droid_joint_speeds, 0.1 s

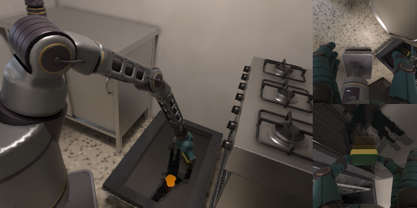R joints 64 98 -25 39 6 5 -58, 286 -933 218, 1 -39 -92, 100 1 1, 96, tips 0 -67 232, 37 159 211, 0 57 234, -37 164 206. L joints -38 52 -15 95 -8 44 124, 640 -127 852, 0 0 -100, 0 -100 0, 202, tips 0 120 232, 37 -117 234, 0 -117 234, -37 -117 234. Torso joints 18. Camera -567 -277 1386, 74 -32 -58, -34 -94 8

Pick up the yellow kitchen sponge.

[0.00, 0.00, 0.00, 0.00, 0.00, 0.00, 0.00, 0.61, 0.000, 0.031, 0.000, 0.000, 0.000, 0.000, 0.000, 0.012, 0.000, 0.000, 0.000, 0.000, 0.00, 0.00, 0.00, 0.00, 0.00, 0.00, 0.00, 0.00, 0.000, 0.000, 0.000, 0.000, 0.000, 0.000, 0.000, 0.000, 0.000, 0.000, 0.000, 0.000, 0.000]
